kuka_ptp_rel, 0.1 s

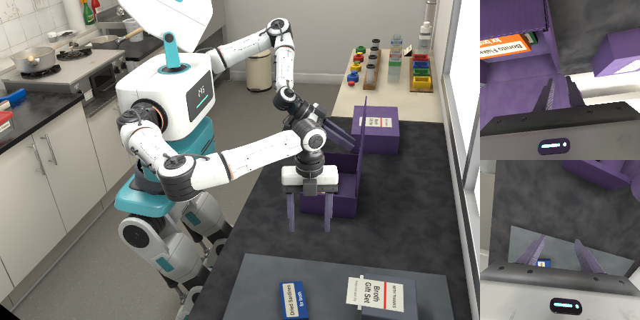R joints 91 47 -82 82 -91 99 -67, 530 -303 103, 0 0 -100, 98 20 0, 76. L joints 111 29 -124 116 36 -66 109, 593 119 114, 82 0 -57, 1 100 0, 30. Torso joints 288. Base. Camera 674 -1188 832, -29 81 -51, 95 29 -8

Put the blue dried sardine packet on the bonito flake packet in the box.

R: PTP_REL {A1 -0.68, A2 2.23, A3 0.05, A4 -1.14, A5 -0.31, A6 -0.55, A7 -4.32}
L: PTP_REL {A1 -0.03, A2 0.02, A3 -0.02, A4 -0.06, A5 -0.02, A6 0.08, A7 -0.02}
